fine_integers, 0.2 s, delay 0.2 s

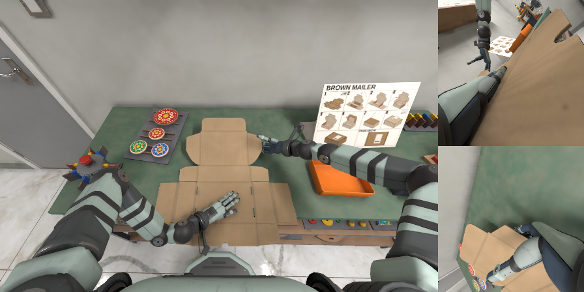R 593 -168 909, 40 92 0, 34 -15 -93, 81, tips 13 -10 103, 18 89 104, 4 89 105, -11 90 102. L 339 -22 754, 28 -35 -90, -56 70 -45, 26, tips 47 -88 62, 22 -122 80, 3 -130 83, -15 -123 80. Base. Head 0 52. Camera 127 -1 1471, 61 0 -79, 0 -100 0
59326,-16788,90921,-16025,310,-6149,8060,1259,-1043,10326,1762,8868,10432,377,8929,10539,-1054,8995,10216,33929,-2159,75389,-9754,27508,-6470,2567,4652,-8764,6196,2243,-12150,7956,257,-13032,8296,-1497,-12302,8047,0,0,0,10,9091

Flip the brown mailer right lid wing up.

53221,-13804,92304,-17400,-3347,-7895,8060,1251,-1032,10330,1795,8778,10430,382,8927,10538,-1056,8988,10219,33851,-2018,74131,-9757,27516,-6508,2420,4669,-8718,6287,2241,-11875,8321,324,-12883,8560,-1599,-12119,8034,-2,-9,0,18,9071
